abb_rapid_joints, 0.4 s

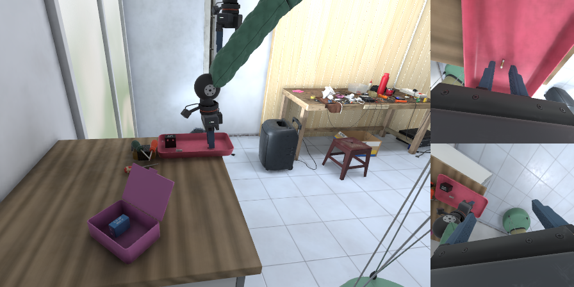R joints 101 12 -113 74 -74 73 -122, 902 69 336, 0 0 -100, 0 -100 0, 110. L joints 96 -22 144 83 72 44 -3, 820 275 27, -6 -6 -100, 73 -69 0, 28. Torso joints 943. Camera 350 925 434, 51 -73 -45, -81 -59 4
T_ROB_R: MoveAbsJ [101.2,11.8,-113.1,74.4,-73.9,73.2,-121.9], vmax, fine, tool0;
T_ROB_R: g_MoveTo 110.0;
T_ROB_L: MoveAbsJ [96.0,-21.9,144.4,82.8,72.4,44.4,-3.2], vmax, fine, tool0;
T_ROB_L: g_MoveTo 27.7;
Set_torso [942.6];

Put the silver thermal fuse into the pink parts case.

T_ROB_R: MoveAbsJ [101.1,11.8,-113.1,74.3,-73.9,73.2,-122.0], vmax, fine, tool0;
T_ROB_L: MoveAbsJ [95.9,-21.8,144.3,82.7,72.4,44.4,-3.3], vmax, fine, tool0;
